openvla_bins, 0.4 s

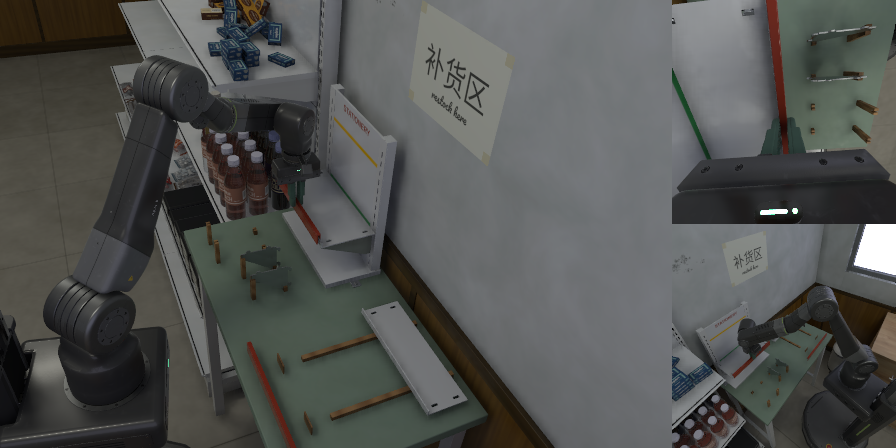R -101 -60 1512, -4 78 62, -91 23 -34, 9. Base. Camera 1884, 6 -79 -62

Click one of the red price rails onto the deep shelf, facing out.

133 129 131 128 128 128 0 128 128 128
